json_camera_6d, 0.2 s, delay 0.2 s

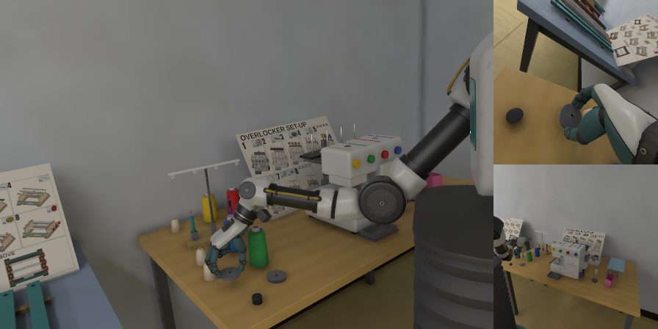R -47 280 980, 10 96 25, -96 16 -24, 47, tips 15 16 125, 23 77 125, 7 77 125, -10 41 57, -22 41 51. Base. Camera 1277, -10 -96 -25
{"arm": {"position": [-0.047, 0.280, 0.980], "rotation": [0.266, 0.216, -0.940, -0.959, 0.157, -0.235], "gripper": 0.047, "thumb": [0.015, 0.016, 0.125], "index": [0.023, 0.077, 0.125], "middle": [0.007, 0.077, 0.125], "ring": [-0.010, 0.041, 0.057], "little": [-0.022, 0.041, 0.051]}, "base": [0.000, 0.000, 0.000]}

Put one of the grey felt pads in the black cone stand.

{"arm": {"position": [-0.012, 0.182, 1.009], "rotation": [0.130, 0.244, -0.961, -0.986, 0.133, -0.099], "gripper": 0.032, "thumb": [0.016, 0.031, 0.122], "index": [0.023, 0.071, 0.124], "middle": [0.006, 0.069, 0.123], "ring": [-0.010, 0.042, 0.056], "little": [-0.021, 0.041, 0.051]}, "base": [0.000, 0.000, 0.000]}
